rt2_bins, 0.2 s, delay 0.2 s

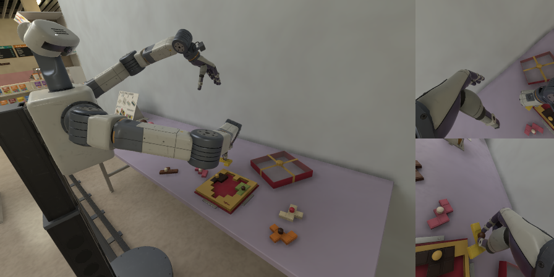R 599 -198 83, 0 0 -100, 43 90 0, 5, tips 15 32 124, 16 59 126, 7 45 63, -10 42 56, -22 42 51. L 608 -122 444, 0 0 -100, -100 0 0, 96, tips 15 12 123, 21 -106 124, 4 -106 125, -13 -107 122, -28 -104 102. Base. Camera 16 -871 622, 53 73 -43, 77 -63 -11

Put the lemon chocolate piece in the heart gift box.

0 118 104 128 128 129 186 255 128 128 128 128 128 128 128 128 128 128 128 128 128 128 128 128 128 128 128 128 128 0 128 128 128 128 128 128 128 128 128 128 128 128 128 128 128 128 128 128
